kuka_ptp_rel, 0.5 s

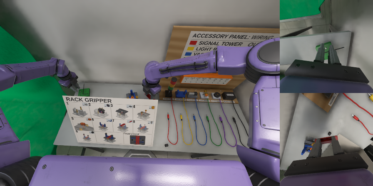R joints 113 18 53 101 -52 -69 -42, 463 -49 970, 0 0 -100, -75 -66 0, 35. L joints 111 49 29 73 105 63 61, 547 450 903, 0 0 -100, 95 -31 0, 17. Torso joints 835. Base. Head 1 58. Camera 120 2 1537, 54 1 -84, 3 -100 0

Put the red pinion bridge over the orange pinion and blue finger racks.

R: PTP_REL {A1 -4.09, A2 -3.71, A3 5.69, A4 -5.27, A5 0.53, A6 -5.50, A7 -16.69}
R: GRIP(24.9)
L: PTP_REL {A1 0.10, A2 0.03, A3 -0.03, A4 0.05, A5 -0.03, A6 0.06, A7 -0.01}
